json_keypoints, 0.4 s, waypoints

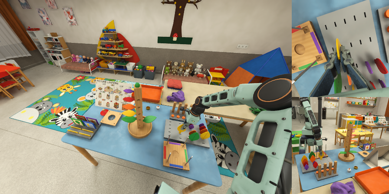R 508 158 122, -7 17 -98, 96 28 -2, 3. Base. Camera -8 180 793, 65 40 -64, 52 -85 0
{"arm": {"points": [516.3, 138.3, 240.3, 497.4, 155.0, 122.4, 519.1, 161.3, 122.0]}, "base": [0.0, 0.0, 0.000]}

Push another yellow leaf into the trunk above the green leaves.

{"arm": {"points": [535.3, 175.1, 253.5, 487.1, 211.9, 149.5, 506.1, 213.0, 143.0]}}
